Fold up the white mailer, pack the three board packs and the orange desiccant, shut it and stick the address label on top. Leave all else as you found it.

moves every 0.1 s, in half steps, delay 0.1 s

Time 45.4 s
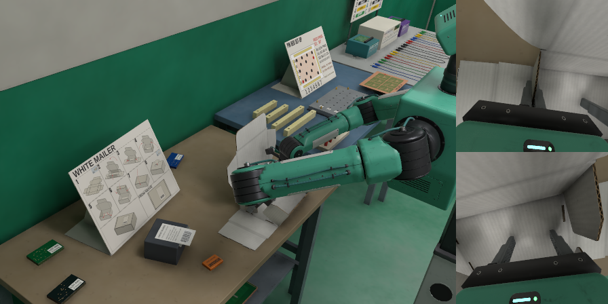C532 R575788647493600505558501582075e657712691 L546787615470593521557500582003e533694526

L498522502484500478500
R504502500500500500495 L496520502486502478500
R504458500498500498500
R502406504498500498495e495458528 L498518502495500493500
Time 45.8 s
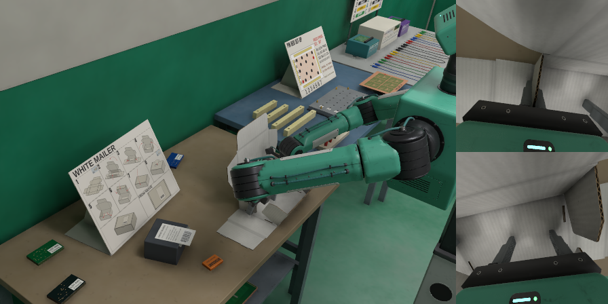C532 R575788647493600505558501581070e657712691 L546789615483598512558500581003e533693529

R505376511498500498500e498444538
R518384522498498496495e509446539
R540422553
R561462584496500496495
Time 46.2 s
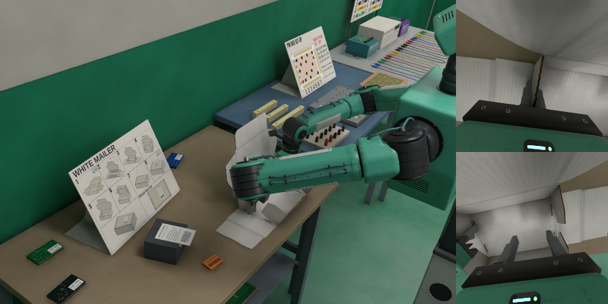C532 R577766650494600504558500582060e658702698 L546789615485598511558500582003e533693530

R575492601
R573510601498500498495
R567534597498500496500e585484528
R559554594498500496495e572490519
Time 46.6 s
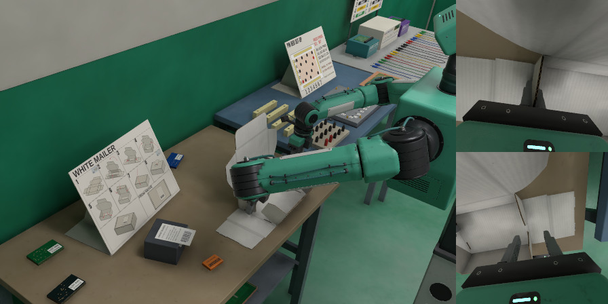C532 R591762669496600502558501582050e677697708 L546789615485598511558500582003e533693530

R554566589498500496500e561498511
R552570587498500496495e552504504
R549570582498500498500e544506501
R543562576498500498495e534504500
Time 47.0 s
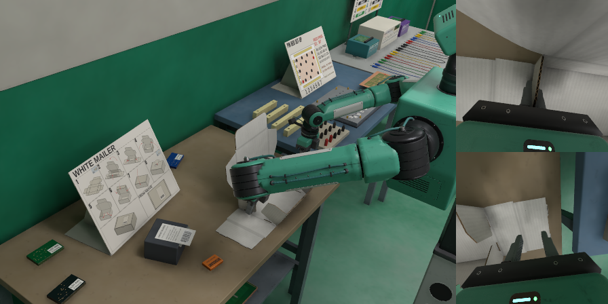C532 R603776689499600500558500582040e691696711 L546789615485598511558500582003e533693530

R530542550
R512516520500500500495
R504504504
R500500500502500500495
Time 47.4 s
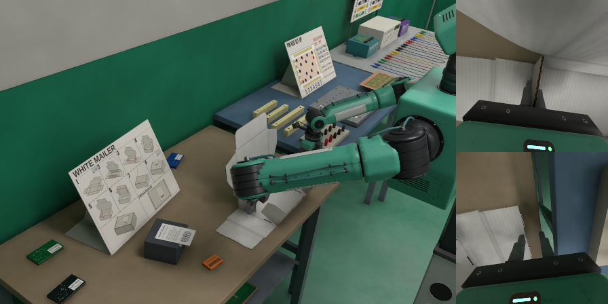C532 R610785700500600499558501582030e696697711 L546789616485598511558500582003e533693530

hold
R498500498500500500495
hold
R500498500500500500495
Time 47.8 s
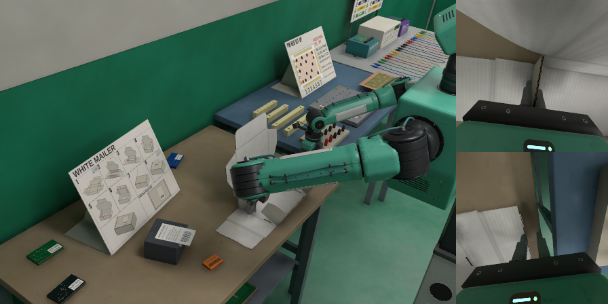C532 R610785700500600500558501582020e696697711 L546789616485598511558500582003e533693530

R500498500
R500498500500500500495
hold
R498500500500500500497
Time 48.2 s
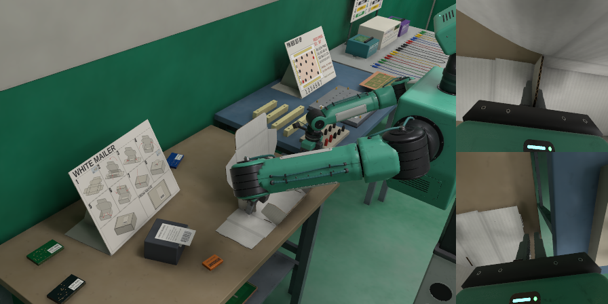C532 R610785700500600500558501582010e697697711 L546789616485598511558500582003e533693530

hold
R500500498500500500495
hold
hold
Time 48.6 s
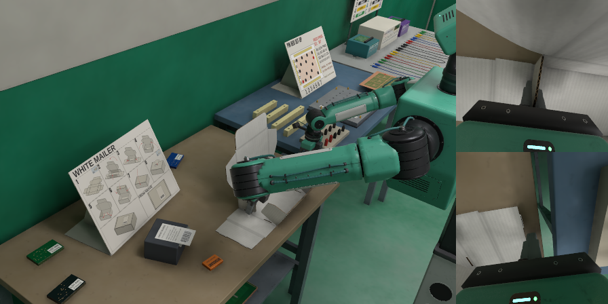C532 R610785700499600499558501582000e697697711 L546789616485598511558500582003e533693530

R500506502
R499516506500496498500
R498520504
R495516495
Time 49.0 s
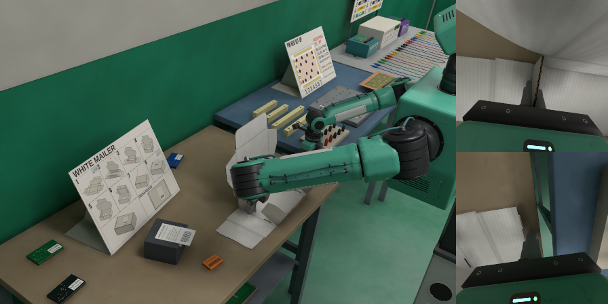C532 R610787701500600500557500582000e696697710 L546789616485598511558500582003e533693530

R491508487
R486504480
R486502480
R490496485
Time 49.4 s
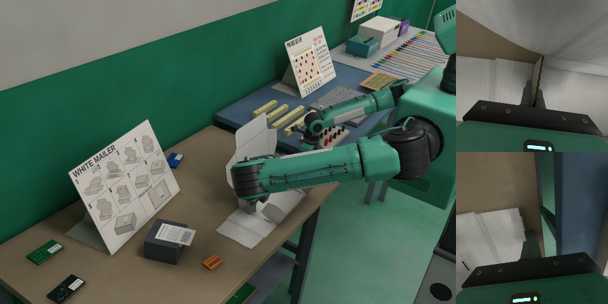C532 R609789700500600500556500583000e694699710 L546789616485598511558500582003e533693530

R491480487
R490460485
R484448480
R481444474
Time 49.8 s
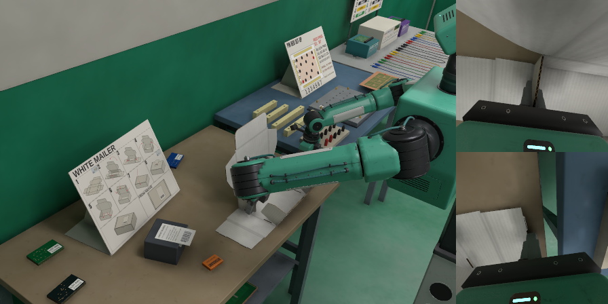C532 R608785699501600501557499582000e694698710 L546789616485598510558500582003e533693530

R474448465
R471456458e475488503
R491482489
R524520537
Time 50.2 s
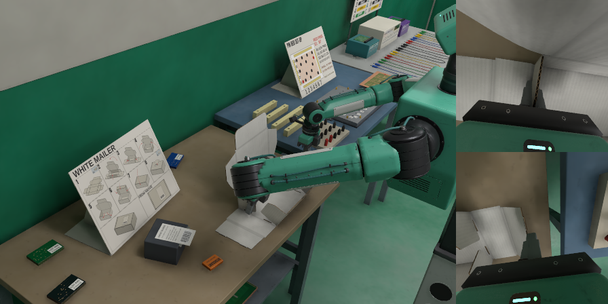C532 R604774693501600500556499583000e691694711 L546789616485598511558500582003e533693530

R536556551496500504500
R523580531491500507500
R504564502485500510500
R486524478478500516500
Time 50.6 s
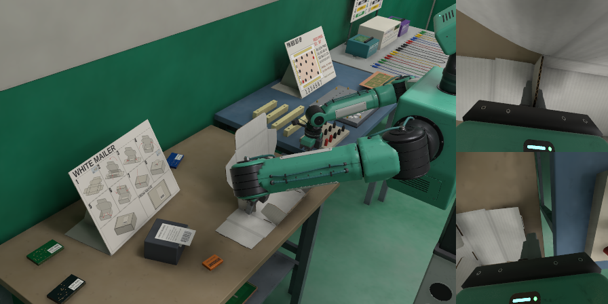C532 R609784700499600497556504583000e697697711 L546789616485598511558500582003e533693530

R479484469474500519500
R480460467471500521500
R473452459469500521500
R468458450472500519500
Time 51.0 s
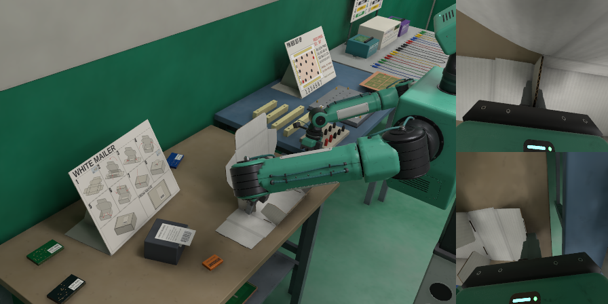C532 R606783696486597479555526580000e702698710 L546789616485598511558500582003e533693530

R466476448476500515500e498508498
R471500456480500512500 Le501502506
R478530465489500509500
R483556472496500504500
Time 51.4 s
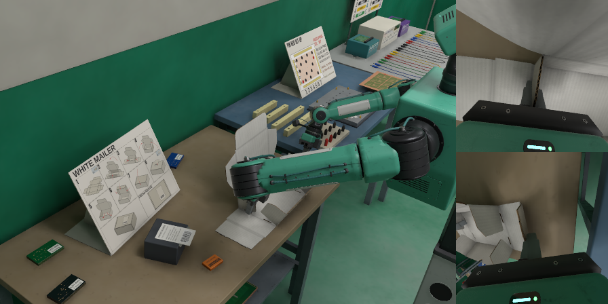C532 R600778687475589462550545573000e702699710 L546789616485598511558500582003e532692530

R485550472500498498500
R486502482
R488460482
R483450474502500500500
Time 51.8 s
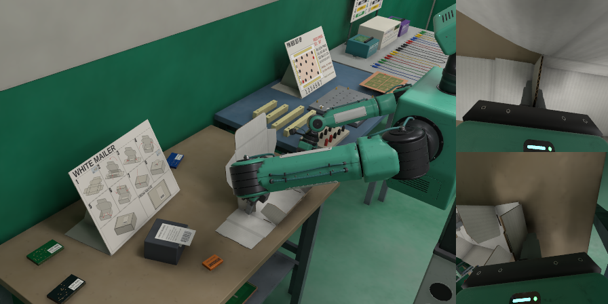C532 R598784684474589461550546573000e699703708 L546789616485598510557500582003e532692530

R479450469504500498500
R476452465504500498510
R476460465
R476468467498500502529
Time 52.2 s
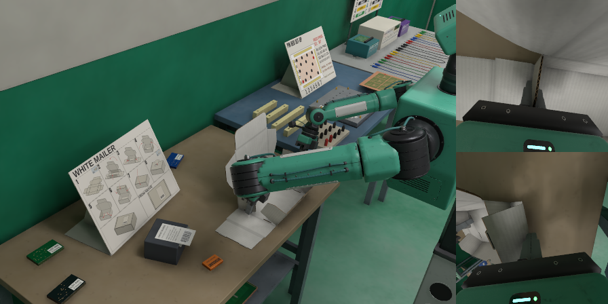C532 R595774679476590464550544574009e698700709 L546789616485598510557500582003e532692530

R474480465496500502500
R470488460496500502529e472504497
R469496456502502498500
R469502454511500493500
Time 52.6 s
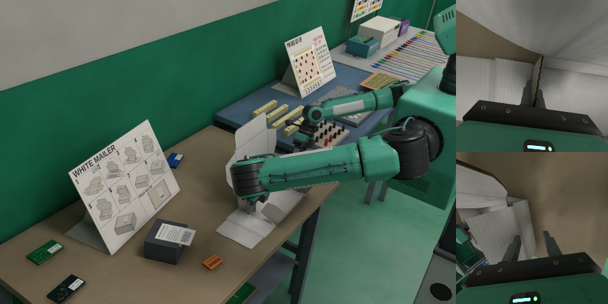C532 R589769672475589461550546573059e693700709 L546789616485598511557500582003e532692530

R478504465513500493500
R486502478
R495502489502500498500
hold
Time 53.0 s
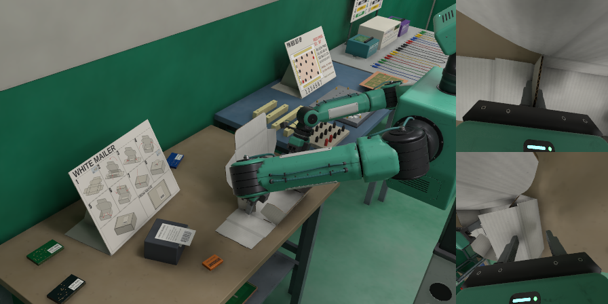C532 R585769665478592467552539576059e685701708 L546789616485598511557500582003e532692530

hold
R511494513491500505500
R523486531485500510500
R531490544
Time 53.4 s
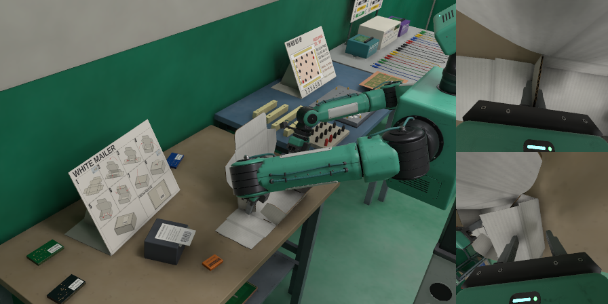C532 R585769665477591465551542575060e687701708 L546789616485598511557500582003e532692530

R531496544500500500478
R528502540504500496500
R524502535504502496460
R522498533502502498472
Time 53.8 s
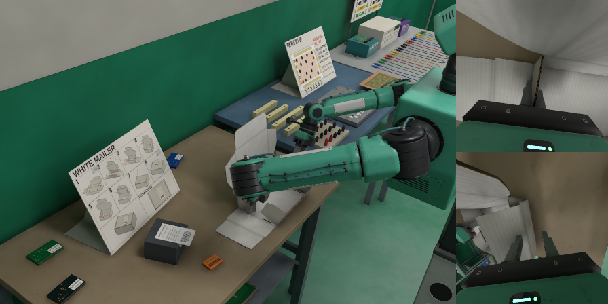C532 R591767674475589462550545574038e695699710 L546789616485598511557500582003e532692530

R517492526498500500483
R504482502
R486478478500500502510e484494502
R476484467e474498501
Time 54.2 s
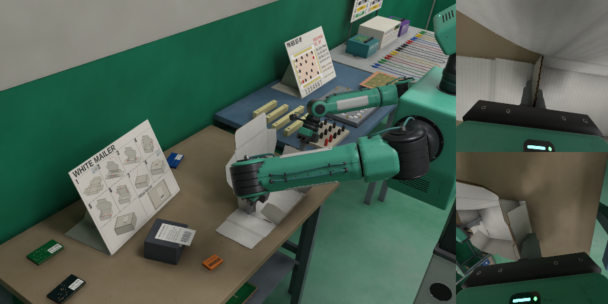C532 R595766679475589462551545573000e699697711 L546789616485598511557500582003e532692530

R474498465500500500528
R474512463498500500500
R474520461498500500529
R473526459506500497500
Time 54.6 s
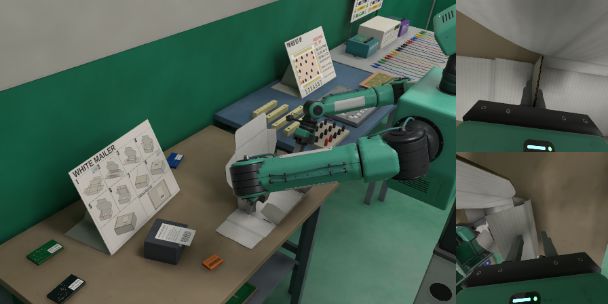C532 R589765672474589462551546573038e693698710 L546789616485598511557500582003e532692530

R473524459513500493500
R481516470511500493500
R491510487507500495500
R498508496
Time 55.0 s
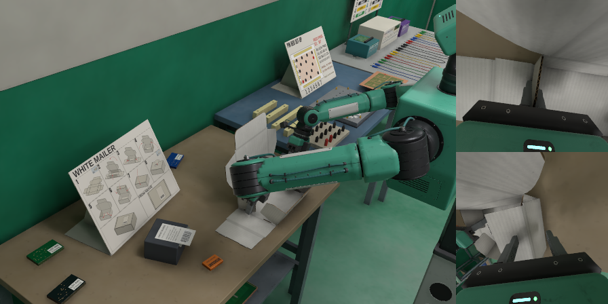C532 R584769664477591467552541575060e685702708 L546789616485598511557500582003e532692530

hold
hold
R509506509 L502516496500502498490
R514504518 L502516496500502498513
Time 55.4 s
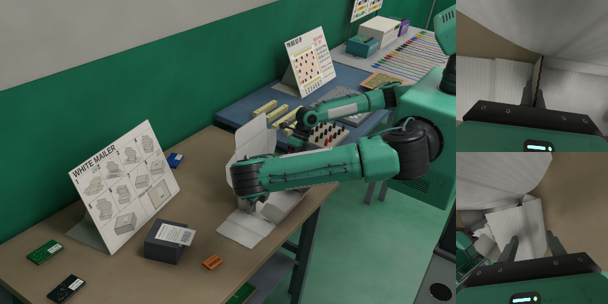C532 R584769663477592467552540575060e684702707 L546789616485598511557500582003e532692530

R512504516 L502512496
L499502490498500498510
L506474485496500496500
L514444486495500493500
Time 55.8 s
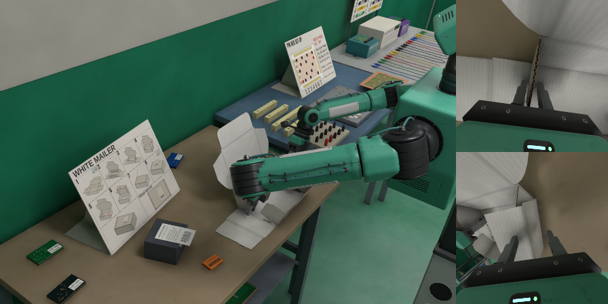C532 R585768666477592467552540575061e686701708 L546789616486598511558499582023e532692530

L522426488493500491500e487460494
L526426487493498491500e488460497
L523424489493498491500e489462495
L522430488493504491540e491466495
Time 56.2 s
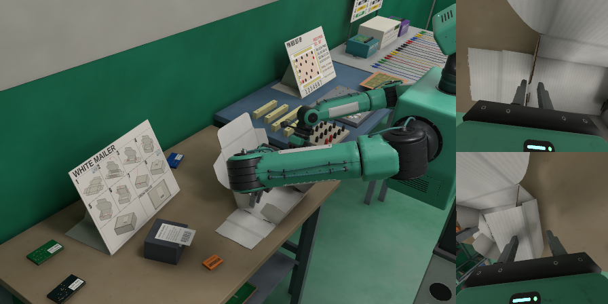C532 R585768666477592467552540576061e686701708 L550775613492599506557499582024e530685527

L513458491495534493540e494474501
L505486495496566498540e496480504
L502500496496580500540e497484508
L502500496496582502540
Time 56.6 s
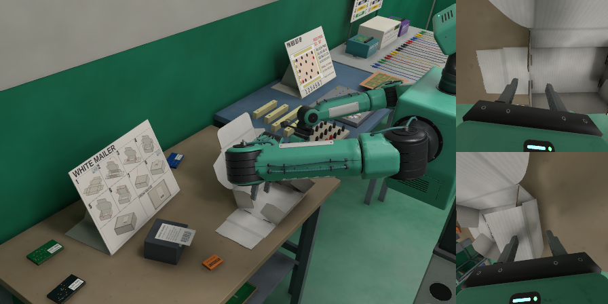C532 R585768666477592467552540576060e686701708 L553766611497600504576500565068e528678526

L500500496496584502522
L500500496496584500500e497484508
L502502496496582500500
L502500496498582500500
